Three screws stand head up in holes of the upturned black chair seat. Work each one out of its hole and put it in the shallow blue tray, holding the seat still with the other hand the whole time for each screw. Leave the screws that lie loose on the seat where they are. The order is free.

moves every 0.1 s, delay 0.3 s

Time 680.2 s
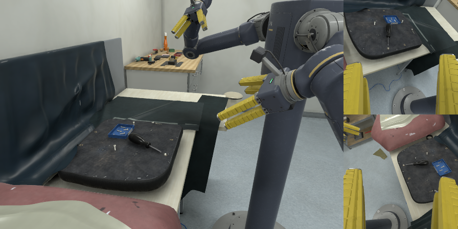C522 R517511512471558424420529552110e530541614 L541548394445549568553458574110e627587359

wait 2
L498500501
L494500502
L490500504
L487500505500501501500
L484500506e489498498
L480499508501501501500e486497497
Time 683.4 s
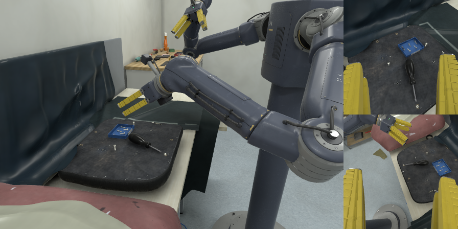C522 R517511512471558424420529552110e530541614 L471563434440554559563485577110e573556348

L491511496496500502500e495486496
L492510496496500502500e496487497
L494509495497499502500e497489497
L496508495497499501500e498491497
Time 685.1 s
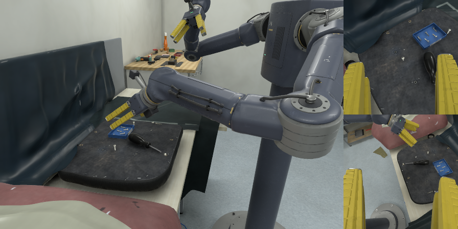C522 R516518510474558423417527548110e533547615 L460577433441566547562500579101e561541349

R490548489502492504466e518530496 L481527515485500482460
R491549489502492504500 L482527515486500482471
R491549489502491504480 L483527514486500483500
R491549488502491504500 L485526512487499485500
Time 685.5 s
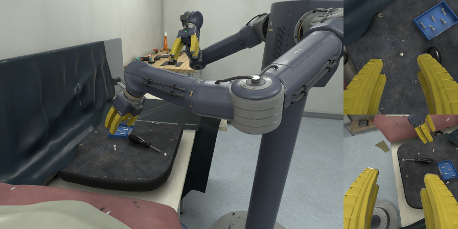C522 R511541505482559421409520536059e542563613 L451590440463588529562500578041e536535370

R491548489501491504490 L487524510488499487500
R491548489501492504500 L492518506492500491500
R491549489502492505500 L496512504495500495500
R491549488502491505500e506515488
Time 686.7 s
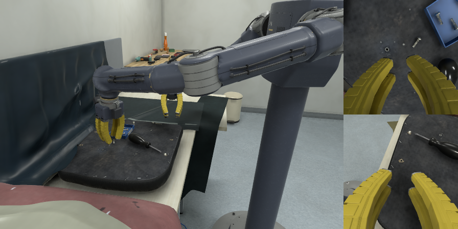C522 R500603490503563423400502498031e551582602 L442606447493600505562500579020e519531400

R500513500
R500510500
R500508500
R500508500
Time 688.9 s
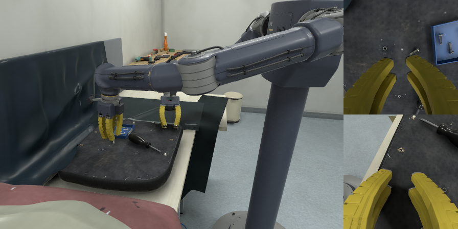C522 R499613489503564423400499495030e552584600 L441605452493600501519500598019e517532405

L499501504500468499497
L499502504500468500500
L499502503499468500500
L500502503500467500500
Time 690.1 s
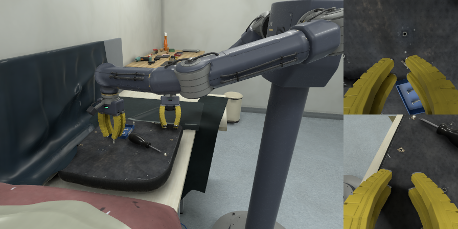C522 R499613489503564423400499495030e552584600 L441607456498600495406500535017e516537415

L499504503500473500500e499499506
L500505503500480500500e499498505
L499504501500488500500
L499503500500495500500
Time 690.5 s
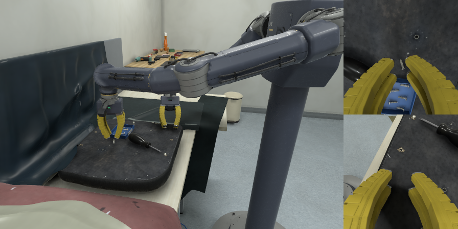C522 R499613489503564423400499495030e552584600 L441608457501600495401500485017e516537419

hold
L500500501
hold
hold
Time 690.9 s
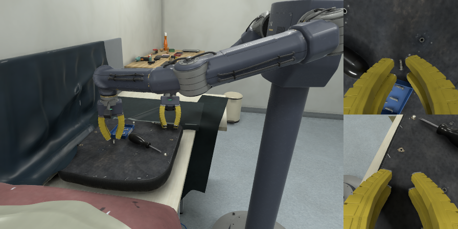C522 R499613489503564423400499495030e552584600 L441609457501600495403500474017e516537420

hold
L500505500500501500497
L500509500500502500500
L500511500500502500500
L500510500500502500500
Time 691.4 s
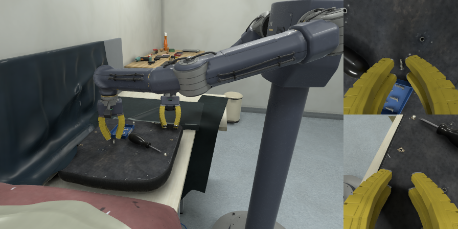C522 R499613489503564423400499495030e552584600 L441610457501600495403500475017e516538421

L500511500
L500512501
L500510501
L499507500
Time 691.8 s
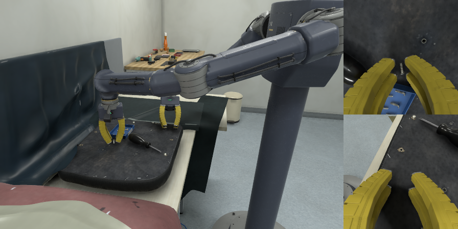C522 R499613489503564423400499495030e552584600 L441614457501600495403500478015e516540422

L499507499
L499507499500500500492
hold
hold
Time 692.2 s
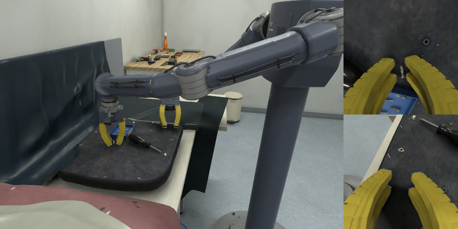C522 R499613489503564423400498495031e552584600 L441616458501600495403500477015e516541423

hold
hold
hold
hold
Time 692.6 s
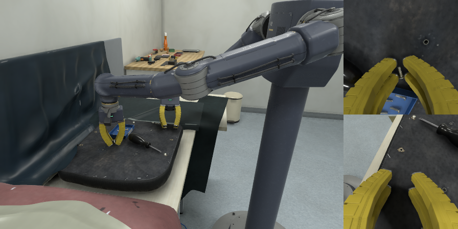C522 R499613489503564423400499495031e552584600 L441617458501600496403500478009e516541423

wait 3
L500505500
L500503500
L500501499
L500499499
L500497500499500500496
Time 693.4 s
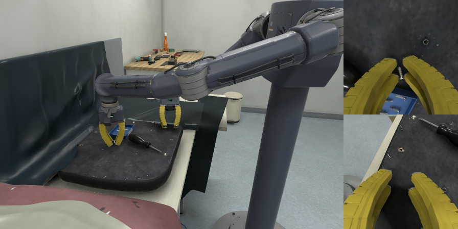C522 R499613489503564423400499495031e552584600 L441617458501600496403500478009e516541423

L500494500500500500508
L500490501500500500500
L500488508
L501488516
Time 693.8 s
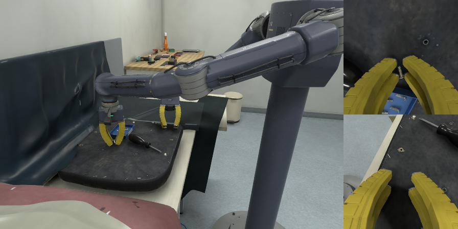C522 R499613489503564423400499495031e552584600 L441616458501600495402500478009e516540422

L501492512500500499490
hold
L500500500500500500500
hold
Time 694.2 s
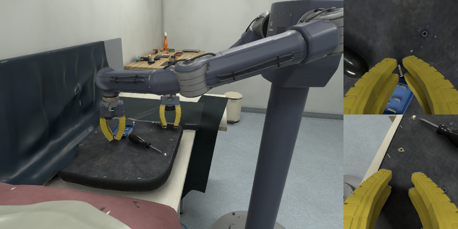C522 R499613489503564423400499495031e552584600 L442611461501600495403500478008e516538423

L500501500500500500509
hold
hold
R500500500500500500500
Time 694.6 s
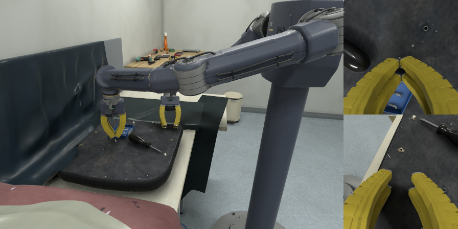C522 R499613489503564423400499495031e552584600 L442610462501600495403500478000e515538423

hold
hold
hold
hold
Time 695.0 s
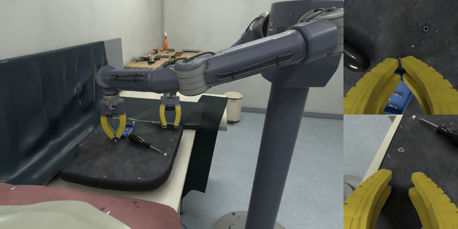C522 R499613489502564423400498495031e552584600 L442611462501600495403500478008e515538423

L500500500500501500500
R500503500 L499501499500506500500
R500505500 L499502499500511500504
R500505500 L498503499500515500500
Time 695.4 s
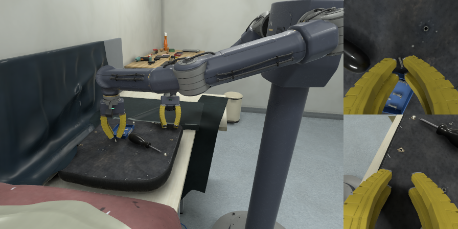C522 R499613489502564423400498495031e552584600 L442611462501600495402500478009e515538423

R500506500 L498503498500517500505
L498502498500516500500
L498503499500513500500
L499506500500508500500
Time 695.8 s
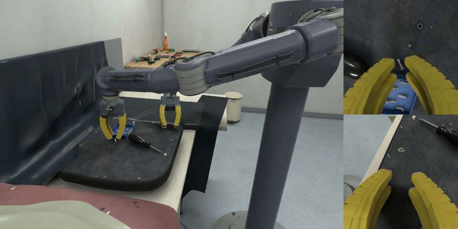C522 R499613489502564423400498495031e553584600 L441611461500600495400500496015e515538423

L500510500
L500510500
L499508500
L499505500
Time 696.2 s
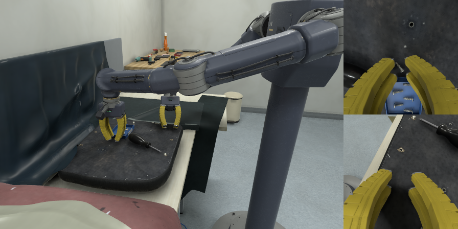C522 R499613489502564423400498495031e553584600 L441613461500600495401500512015e515538423

L500503500
L502501500
L504501499
L506501498
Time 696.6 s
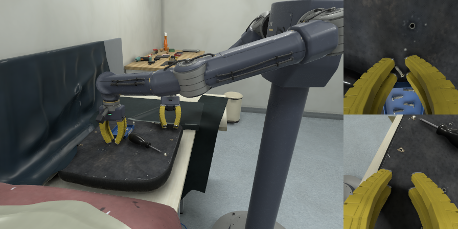C522 R499613489502564423400498495031e553584600 L441616461500600495401500512015e516539425

L506501498
L505501498
L504501498
hold
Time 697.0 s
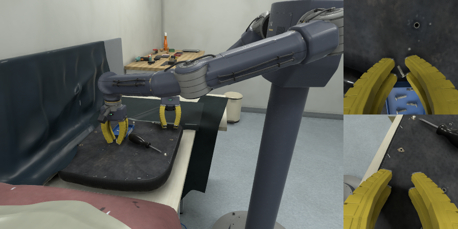C522 R499613489502564423400498495031e553584600 L443616461499600495401500512015e516540422

L501501499
hold
hold
hold
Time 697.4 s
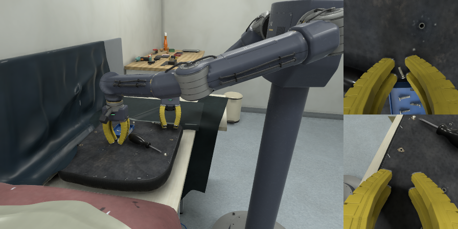C522 R499613489502564423400498495031e553584600 L444616460499600495401500511015e517540419

L500501500500495500500
L500501501500491500500
L500501502500489500500
L501502502500489500500
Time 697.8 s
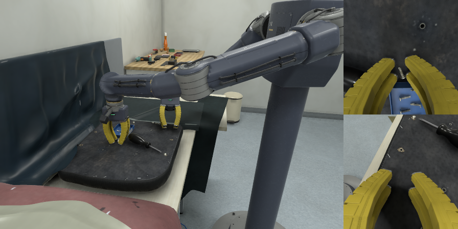C522 R499613489502564423400498495031e553584600 L444616460499600495401500511015e517540419

L501504502500493500500
L500506501
hold
L500506501500500500492
